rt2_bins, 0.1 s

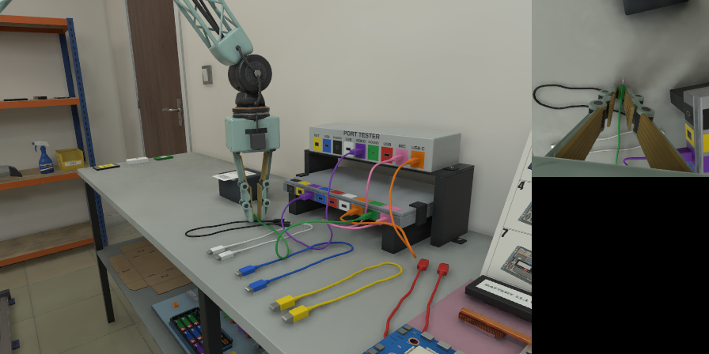R 758 -179 27, 0 0 -100, 94 -33 0, 18. Camera 268 -917 343, 56 79 -25, 81 -59 -4

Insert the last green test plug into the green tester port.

0 128 128 128 128 128 128 229
